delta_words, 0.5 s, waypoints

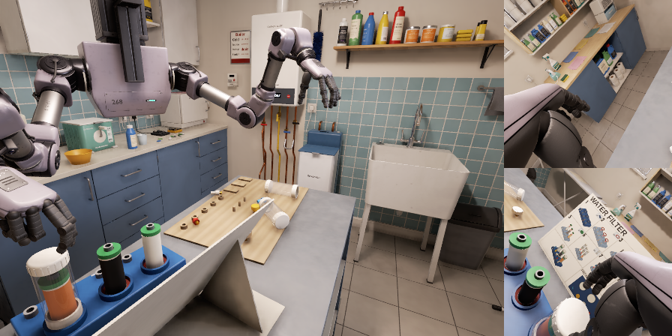R -356 269 378, 0 100 0, 99 0 -12, 64, tips 15 7 124, 24 86 126, 5 86 125, -11 40 66, -27 37 59. L 203 73 866, 0 100 0, -61 0 79, 96, tips 15 12 123, 26 -105 124, 5 -106 125, -16 -106 122, -40 -102 103. Base. Camera 496, 0 33 94, 100 -1 0

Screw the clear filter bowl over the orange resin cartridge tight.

R left 2 down 20 away 3 ccw 34 close 1t500499500i500500500m500501500r500500499l500500500 Lt500500500 B500500500
